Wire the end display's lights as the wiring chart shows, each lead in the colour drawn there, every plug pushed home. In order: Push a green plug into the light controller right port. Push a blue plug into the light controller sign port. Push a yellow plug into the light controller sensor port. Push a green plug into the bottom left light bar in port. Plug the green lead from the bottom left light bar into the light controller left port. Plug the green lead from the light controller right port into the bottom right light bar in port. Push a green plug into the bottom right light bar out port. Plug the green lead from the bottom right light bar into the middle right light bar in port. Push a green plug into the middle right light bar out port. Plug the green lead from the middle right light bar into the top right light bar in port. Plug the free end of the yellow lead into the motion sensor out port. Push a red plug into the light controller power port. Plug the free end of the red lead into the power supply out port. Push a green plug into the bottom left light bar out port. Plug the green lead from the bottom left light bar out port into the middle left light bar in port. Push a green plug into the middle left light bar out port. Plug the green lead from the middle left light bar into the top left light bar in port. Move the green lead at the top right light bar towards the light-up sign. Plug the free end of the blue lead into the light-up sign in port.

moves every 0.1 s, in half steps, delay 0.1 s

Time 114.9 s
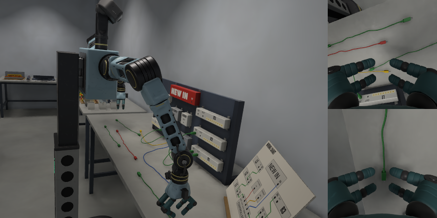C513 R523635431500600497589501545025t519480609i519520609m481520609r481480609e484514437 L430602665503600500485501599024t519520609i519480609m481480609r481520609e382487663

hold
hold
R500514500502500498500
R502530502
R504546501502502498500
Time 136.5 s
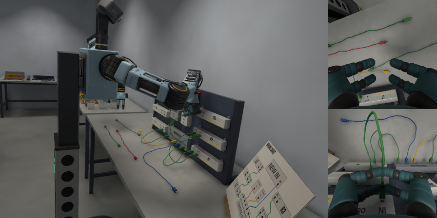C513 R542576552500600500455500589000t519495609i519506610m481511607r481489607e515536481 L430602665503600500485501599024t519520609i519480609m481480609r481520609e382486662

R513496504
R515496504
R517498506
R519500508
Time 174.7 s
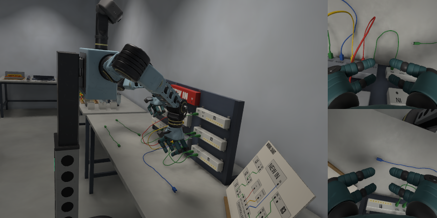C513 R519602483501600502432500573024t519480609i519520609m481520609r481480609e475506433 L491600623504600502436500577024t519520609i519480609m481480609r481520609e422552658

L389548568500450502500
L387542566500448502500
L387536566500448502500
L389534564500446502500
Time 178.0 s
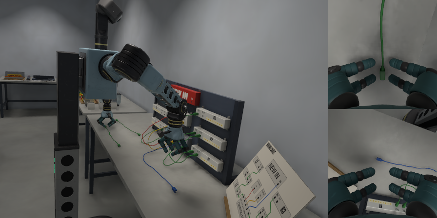C513 R518602484501600502432500573024t519480609i519520609m481520609r481480609e475506433 L402644679498600502410500456024t519520609i519480609m481480609r481520609e373520667

L500522498
L500514498
hold
hold
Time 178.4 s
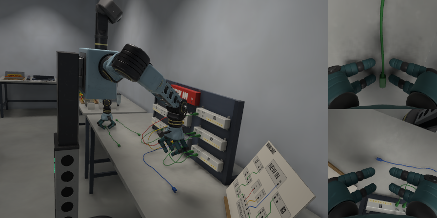C513 R519602483501600502432500573024t519480609i519520609m481520609r481480609e475506433 L402647678498600502410500456023t519520609i519480609m481480609r481520609e374522666

L498502500
Lt500501500
hold
Lt500496500i500504500m500505500r500495500
hold
Li500504501m500505500r500495500
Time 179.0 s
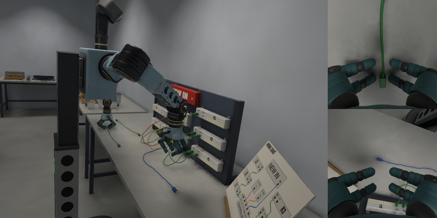C513 R519602483501600502432500573024t519480609i519520609m481520609r481480609e475507433 L402647679498600502410500456018t519517608i519482608m481482609r481517609e374522666

Lt500496501i500504501m500505500r500495500
Lt500496501i500504501m500505500r500495500
Lt500496501i500504501m500505500r500495500
Lt500495500i500505500m500501500r500499500
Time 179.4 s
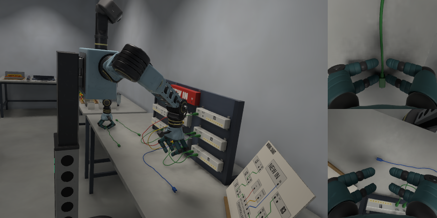C513 R518602483501600502432500573024t519480609i519520609m481520609r481480609e475506433 L402647678498600502410500456009t519513609i519487609m481487610r481513609e374522666

Lt500495500i500505500m500499499r500501499
Lt500495500i500505500m500499499r500501499
Lt500495500i500505500
Lt500495500i500504500
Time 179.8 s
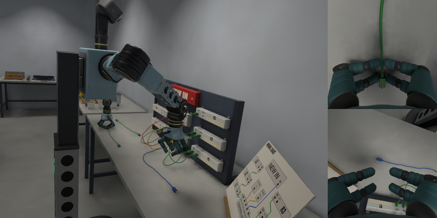C513 R518602483501600502432500573024t519480609i519520609m481520609r481480609e475506433 L402647679498600502410500456000t519507609i519492609m481486609r481514609e374522666

Lt500495500i500505500
Lt500497498i500505497m500505497r500495497
Lt500491492i500514488m500515489r500485489
Lt500486486i500521479m500522481r500478481
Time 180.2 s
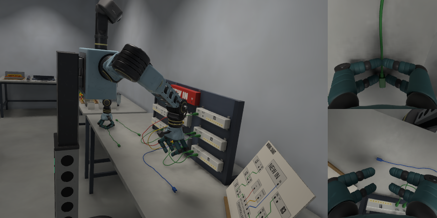C513 R518602483501600502432500573024t519480609i519520609m481520609r481480609e475507433 L402647678498600502410500456000t519506609i519492609m481488608r481512608e374522666

Lt500485485i500522476m500522479r500478479
L500498500i500521478
L500486500i500520479
L504468498500502500500
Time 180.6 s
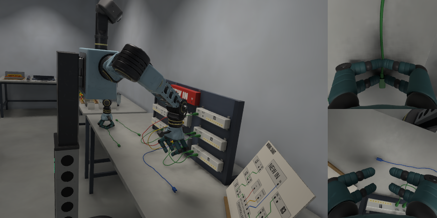C513 R518602484501600502432500573024t519480609i519520609m481520609r481480609e475507433 L402647679498600502410499456000t519505608i519495608m481489608r481511607e374522667

L515442494500508500500
L533420488500518500500
L558410481500530500500
L579414472500540500500
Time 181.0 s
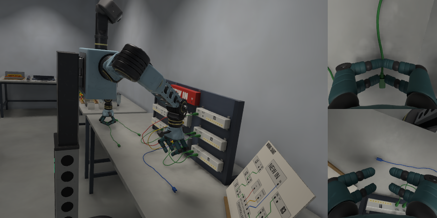C513 R518602484502600502432500573024t519480609i519520609m481520609r481480609e475507433 L407635677499600503407500464000t519505608i519495608m481489608r481511607e373513666

L597430466500550500500
L606446463500554500500
L608462461500558500500
L608476459500560498500
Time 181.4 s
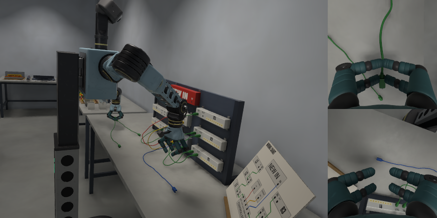C513 R519602483501600502432500573024t519480609i519520609m481520609r481480609e475507433 L424625671499600503400499493000t519505608i519495607m481489608r481511607e374513667

L607486457500560498500
L605494455502562498500
L605498455502562500500
L603502455502562500500e548592500
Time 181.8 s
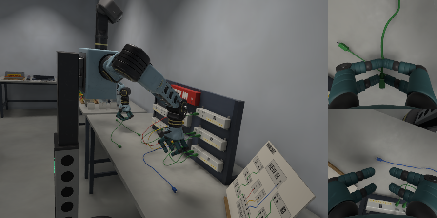C513 R519602484501600502432500573024t519480609i519520609m481520609r481480609e475506433 L442624664501600503404499529000t519505608i519495607m481489608r481511607e378527668

L605500455500562498500
L605498455500562498500
L607492457502560498500
L610488458502558498500
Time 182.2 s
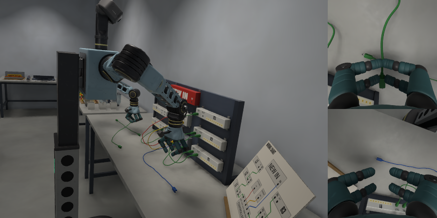C513 R519602484501600502432500573024t519480609i519520609m481520609r481480609e475507433 L460624656502600503421500561000t519505608i519495607m481489608r481511607e388541667

L614488458502556498500
L616494462502554498500
L615512466500550498500
L603530473500544498500
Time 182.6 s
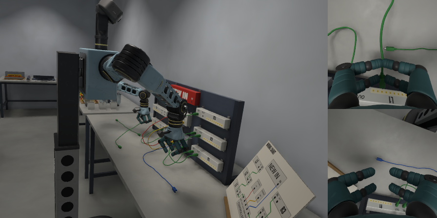C513 R519602483502600502432500573024t519480609i519520609m481520609r481480609e475507433 L480623650503600502444500583000t519505608i519495607m481489608r481511607e404551663

L576544483500530498500
L545546492502518498500
L518532498
hold
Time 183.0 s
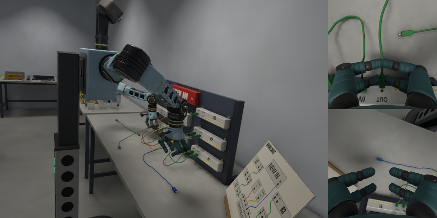C513 R519602483501600502432500573024t519480609i519520609m481520609r481480609e475506433 L490630647504600502456500590000t519505608i519495607m481489608r481511607e414556658

hold
L496502502
hold
hold
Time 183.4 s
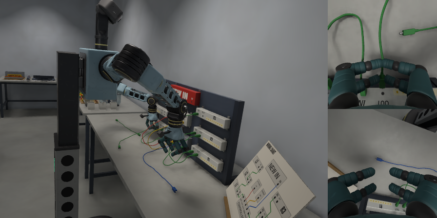C513 R519602483501600502432500573024t519480609i519520609m481520609r481480609e475507433 L490631648504600502456500590000t519505608i519495607m481489608r481511607e414557658

hold
L505496505500502500500
L509494509498504502500
L513496510
L515498508
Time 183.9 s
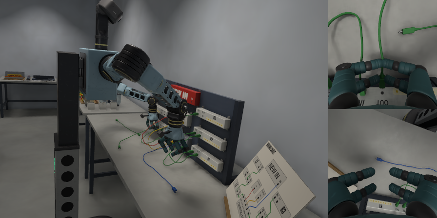C513 R519602483501600502432500573024t519480609i519520609m481520609r481480609e475507433 L491630649504600502458500591000t519505608i519495607m481489608r481511607e416556658

L513498506500502500500
L513498508
L511498509
L513500506
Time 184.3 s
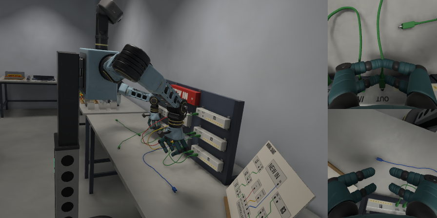C513 R519602483501600502432500573024t519480609i519520609m481520609r481480609e475507433 L494630650503600501459500591000t519505608i519495607m481489608r481511607e418556657

L513500506
L515500508
L517500510
L520500512
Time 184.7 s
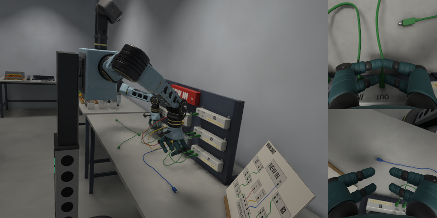C513 R518602483502600502432500573024t519480609i519520609m481520609r481480609e475507433 L495630650503600502459500591000t519505608i519495607m481489608r481511607e420557656

hold
hold
L504500503
L500500502
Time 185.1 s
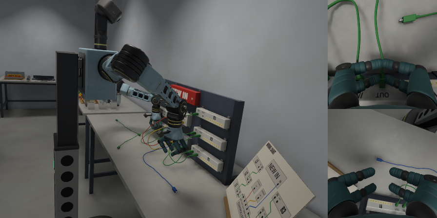C513 R518602483502600502432500573024t519480609i519520609m481520609r481480609e475507433 L496630651504600502459500591000t519505608i519495607m481489608r481511607e421557656

L500500500
hold
hold
hold
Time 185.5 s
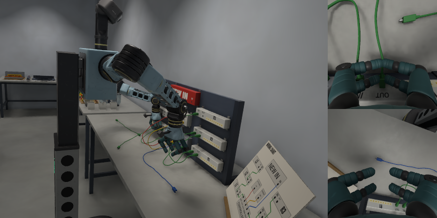C513 R518602483502600502432500573024t519480609i519520609m481520609r481480609e475507433 L496630651504600502459500591000t519505608i519495607m481489608r481511607e420557656

Lt500486487m500521480r500480480
L500500502t500492492i500513487m500515487r500485487
Lt500505498i500499497m500503496r500498497
Lt500514501i500487501m500493501r500508501
Lt500515502i500484502m500491502r500510502
Lt500514502i500484502m500491502r500510502
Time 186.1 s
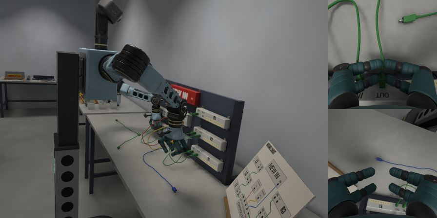C513 R519602483501600502432500573024t519480609i519520609m481520609r481480609e475507433 L496630651504600502459500591013t519516608i519486608m481484608r481516608e420557656

Lt500506501i500492501r500506501
Lt500501500i500498500r500502500
L496496497r500499500
L491484493m500497501r500499500
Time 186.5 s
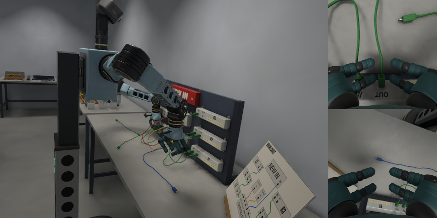C513 R519602483501600502432500573024t519480609i519520609m481520609r481480609e475507433 L496630651504600501458500591026t519521609i519479609m481480609r481521609e420557656

L480470486500504500500t500499500
L458458473500518500500m500500501
L438456457500538500500m500501500
L427472445500554500500m500502500
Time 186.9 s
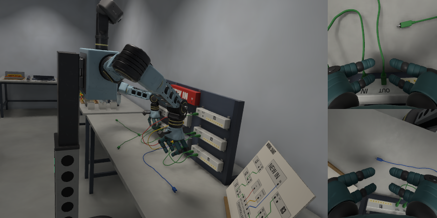C513 R519602483501600502432500573024t519480609i519520609m481520609r481480609e475507433 L491624647504600501466500594024t519520609i519479609m481478610r481520609e414554659

L424492437498566500500
L428512436498570502500
L434522440498574502500
L439524443500574502500
